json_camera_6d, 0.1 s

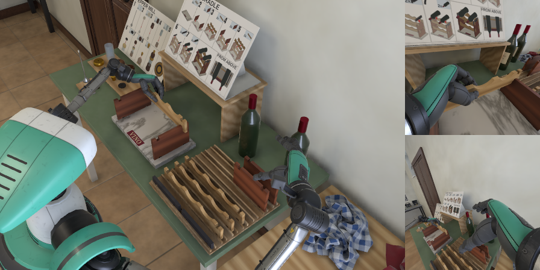R 168 58 1029, -52 -11 85, 54 -81 23, 96, tips 15 -12 123, 21 106 124, 4 106 125, -13 107 122, -28 104 102. L -186 -155 1705, 45 88 12, -85 47 -22, 7, tips 15 -35 124, 21 -58 125, 4 -55 125, -12 -52 122, -28 -54 110. Base. Camera 2087, 0 -70 -71
{"right": {"position": [0.168, 0.058, 1.029], "rotation": [-0.661, -0.578, -0.479, 0.540, -0.809, 0.231], "gripper": 0.096, "thumb": [0.015, -0.012, 0.123], "index": [0.021, 0.106, 0.124], "middle": [0.004, 0.106, 0.125], "ring": [-0.013, 0.107, 0.122], "little": [-0.028, 0.104, 0.102]}, "left": {"position": [-0.186, -0.155, 1.705], "rotation": [0.253, 0.006, -0.967, -0.855, 0.470, -0.221], "gripper": 0.007, "thumb": [0.015, -0.035, 0.124], "index": [0.021, -0.058, 0.125], "middle": [0.004, -0.055, 0.125], "ring": [-0.012, -0.052, 0.122], "little": [-0.028, -0.054, 0.110]}, "base": [0.000, 0.000, 0.000]}

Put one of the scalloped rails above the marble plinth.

{"right": {"position": [0.168, 0.058, 1.029], "rotation": [-0.661, -0.578, -0.479, 0.540, -0.809, 0.232], "gripper": 0.096, "thumb": [0.015, -0.012, 0.123], "index": [0.021, 0.106, 0.124], "middle": [0.004, 0.106, 0.125], "ring": [-0.013, 0.107, 0.122], "little": [-0.028, 0.104, 0.102]}, "left": {"position": [-0.186, -0.156, 1.704], "rotation": [0.254, 0.006, -0.967, -0.855, 0.469, -0.221], "gripper": 0.009, "thumb": [0.015, -0.034, 0.124], "index": [0.021, -0.060, 0.125], "middle": [0.004, -0.056, 0.125], "ring": [-0.012, -0.054, 0.122], "little": [-0.028, -0.056, 0.110]}, "base": [0.000, 0.000, 0.000]}
